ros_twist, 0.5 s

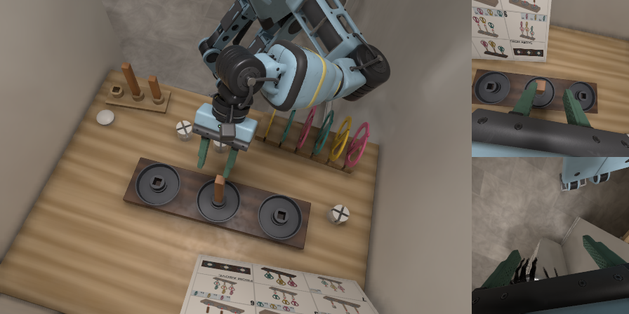R 255 -337 399, 0 0 -100, 0 100 0, 110. L 378 630 249, 40 41 -82, 72 -70 0, 46. Base. Camera 464 832 834, -21 -32 -92, -91 41 7

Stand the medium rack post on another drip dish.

right_twist: {linear: {x: 0.000, y: 0.000, z: 0.000}, angular: {x: 0.00, y: 0.00, z: 0.00}}
right_gripper: {position: 0.110}
left_twist: {linear: {x: 0.057, y: -0.231, z: -0.005}, angular: {x: -0.12, y: 0.18, z: -0.80}}
left_gripper: {position: 0.046}
cmd_vel: {linear: {x: 0.000, y: 0.000}, angular: {z: 0.000}}
